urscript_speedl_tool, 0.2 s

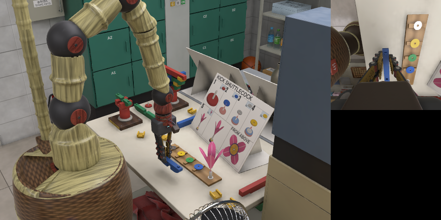R -29 906 1288, 0 100 0, 80 0 60, 19. Base. Camera 983, -1 47 88, 100 3 0

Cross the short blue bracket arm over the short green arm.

speedl(in_tool([0.148, 0.038, -0.152, -0.01, 0.00, 0.52]), a=5)
rq_move(234)
set_base([0.000, 0.000, 0.00])
